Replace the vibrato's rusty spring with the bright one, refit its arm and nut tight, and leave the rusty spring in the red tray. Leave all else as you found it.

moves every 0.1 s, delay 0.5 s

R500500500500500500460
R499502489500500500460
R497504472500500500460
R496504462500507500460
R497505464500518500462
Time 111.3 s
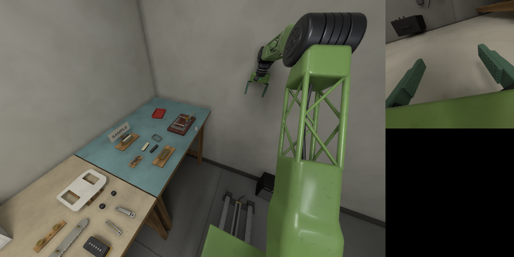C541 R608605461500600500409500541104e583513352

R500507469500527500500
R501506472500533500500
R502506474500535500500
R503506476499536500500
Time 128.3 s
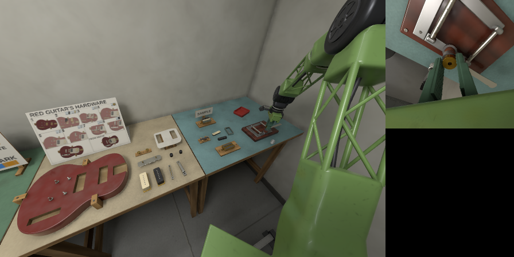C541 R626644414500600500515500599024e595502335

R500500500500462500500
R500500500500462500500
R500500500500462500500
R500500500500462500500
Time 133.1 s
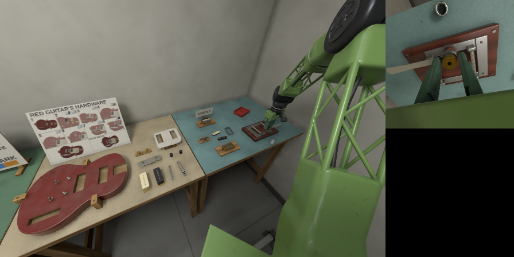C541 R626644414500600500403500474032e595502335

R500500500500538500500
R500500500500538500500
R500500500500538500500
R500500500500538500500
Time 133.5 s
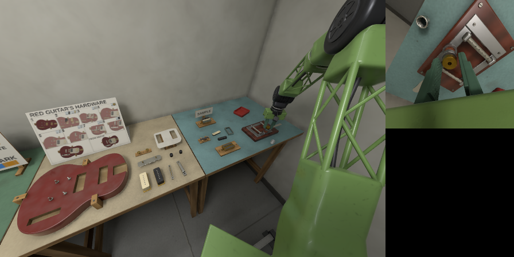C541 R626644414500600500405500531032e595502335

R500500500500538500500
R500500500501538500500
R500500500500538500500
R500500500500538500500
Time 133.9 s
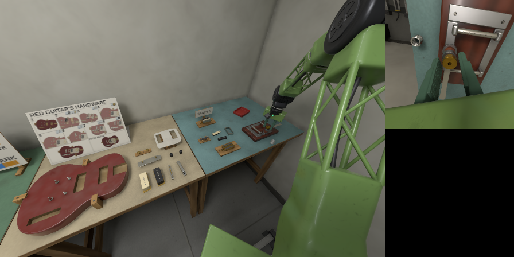C541 R626644414500600500437500578032e595502335

R500500500500538500500
R500499500500538500500
R500500500500538500500
R500501500500538500500
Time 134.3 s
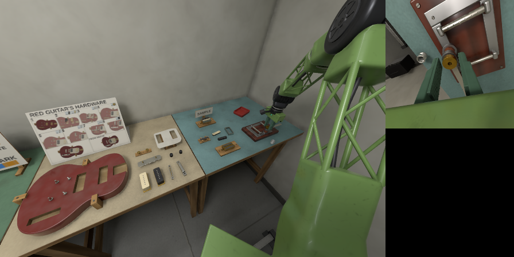C541 R626644414500600500490500600032e595502335

R500500500500538500500
R500500500500538500500
R500500500500538500500
R500500500500535500500
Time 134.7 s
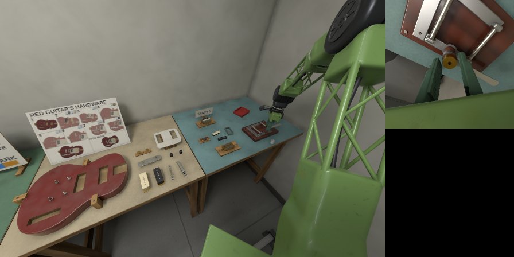C541 R626644414500600500546500589032e595502335

R500500500500522500500
hold
hold
hold
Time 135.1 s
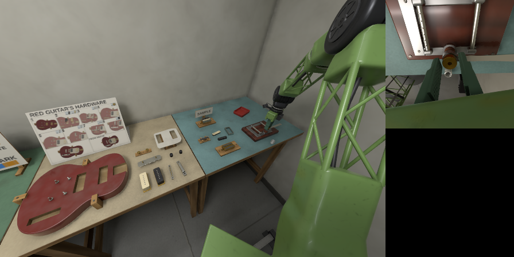C541 R626644414500600500587500549032e595502335

R500500500500500500468
hold
hold
hold
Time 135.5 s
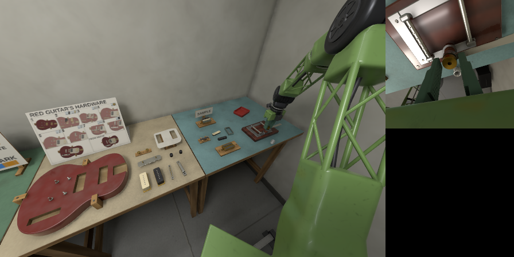C541 R626644414500600500595500531032e595502335

hold
hold
R500500500500491500500
R500500500500476500500
R500500500500465500500
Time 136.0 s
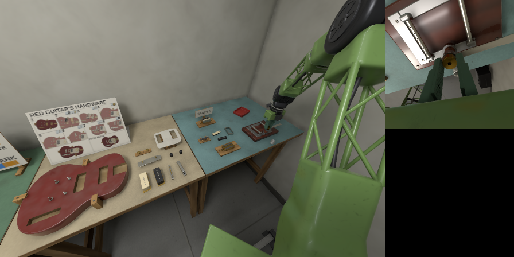C541 R626644414500600500595500531024e595502335

R500500500500462500500
R500500500500462500500
R500500500500462500500
R500500500500462500500
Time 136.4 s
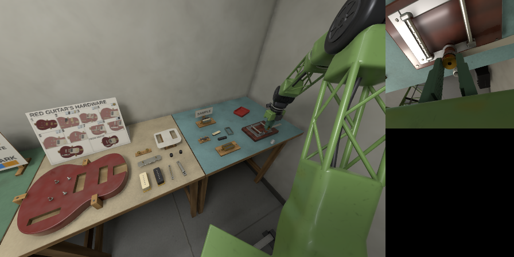C541 R626644414500600500591500540024e595502335

R500500500500462500500
R500500500500462500500
R500500500500462500500
R500500500500462500500
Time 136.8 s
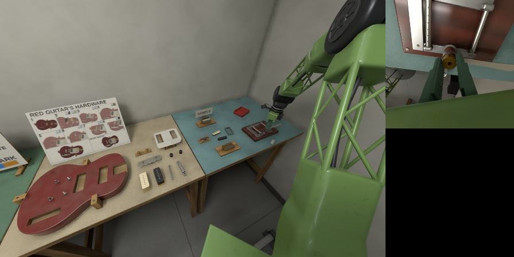C541 R626644414500600500555500583024e595502335

R500500500500462500500
R500500500500462500500
R500500500500462500500
R500500500500462500500
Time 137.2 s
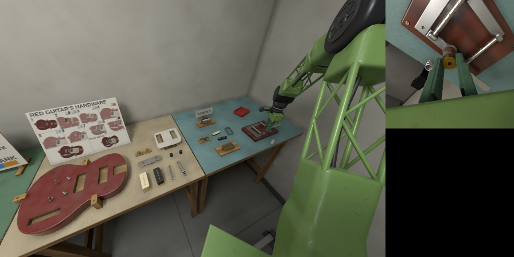C541 R626644414500600500501500600024e595502335

R500500500500462500500
R500500500500462500500
R500500500500462500500
R500500500500462500500
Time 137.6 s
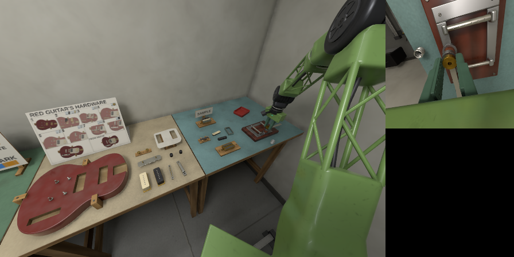C541 R626644414500600500446500584024e595502335

R500500500500462500500
R500500500500462500500
R500500500500462500500
R500500500500462500500
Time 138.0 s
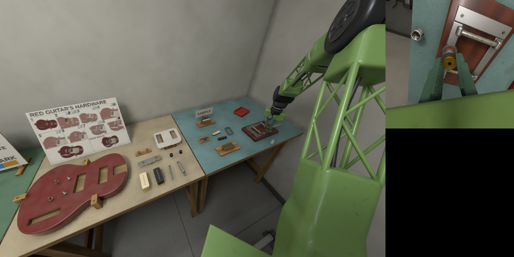C541 R626644414500600500409500541024e595502335

R500500500500462500500
R500500500500462500500
R500500500500462500500
R500500500500462500500
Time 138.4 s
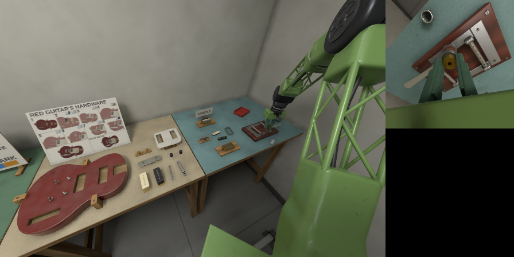C541 R626644414500600500401500484024e595502335

R500500500500462500500
R500500500500462500500
R500500500500462500500
R500500500500461500500
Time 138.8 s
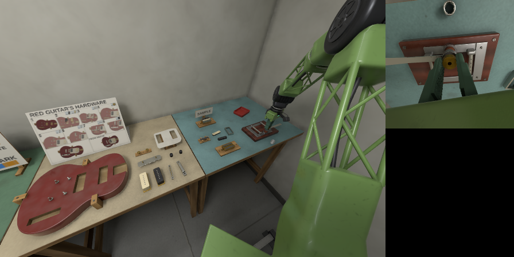C541 R626644414500600500426500433024e595502335

R500500500500461500500
R500500500500462500500
R500500500500462500500
R500500500500471500500
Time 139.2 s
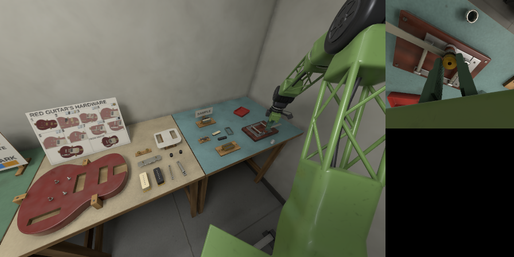C541 R626644414500600500475500403024e595502335

R500500500500486500500
hold
hold
R500500500500500500510
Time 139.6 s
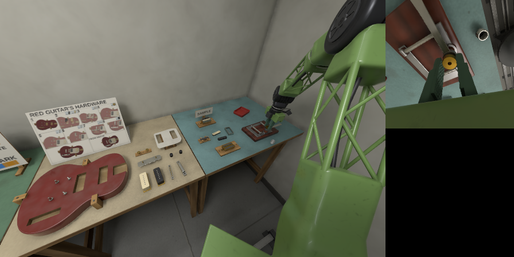C541 R626644414500600500532500405024e595502335

R500500500500500500508
hold
hold
hold
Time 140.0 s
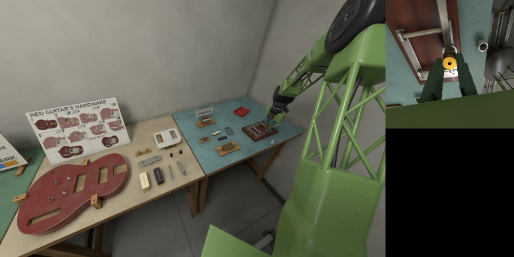C541 R626644414500600500550500414024e595502335

hold
R500500500500503500500
R500500500500516500500
R500500500500530500500
R500500500500537500500
R500500500500538500500
R500500500500538500500
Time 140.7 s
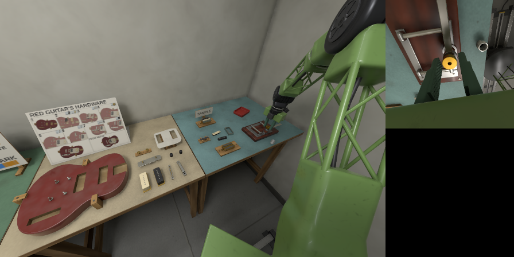C541 R626644414500600500550500413032e595502335

R500500500500538500500
R500500500500538500500
R500500500500538500500
R500500500500538500500
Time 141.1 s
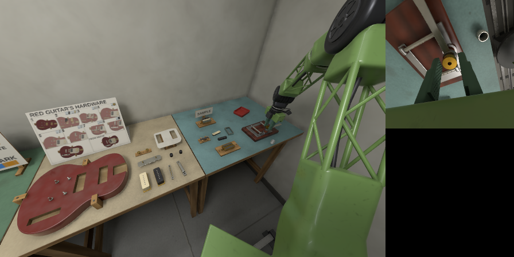C541 R626644414500600500507500400032e595502335

R500500500500538500500
R500500500500538500500
R500500500500538501500
R500500500500538501500
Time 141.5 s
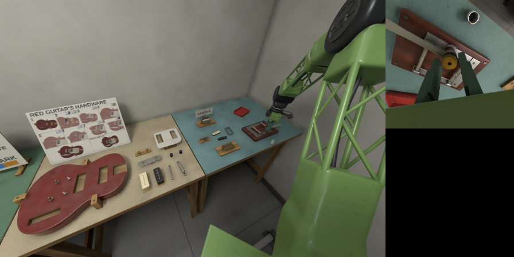C541 R626644414500600500451500413032e595502335

R500500500500538500500
R500500500500538500500
R500500500500538500500
R500500500500538500500
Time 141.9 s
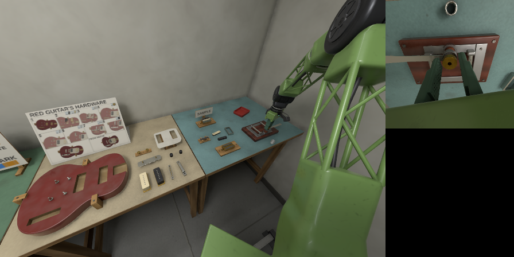C541 R626644414500600500412500453032e595502335

R499500500500538500500
R500500500500538500500
R500500500500538500500
R500500500500538500500
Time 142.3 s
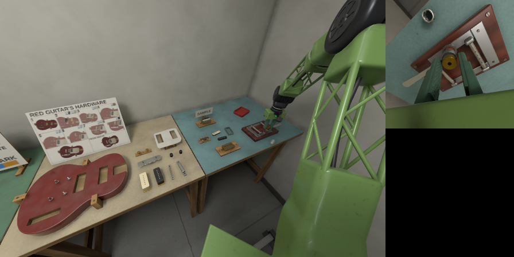C541 R626644414500600500400500510032e595502335

R500499500500538500500
R500500500500538500500
R500500500500538500500
R500500500500538500500
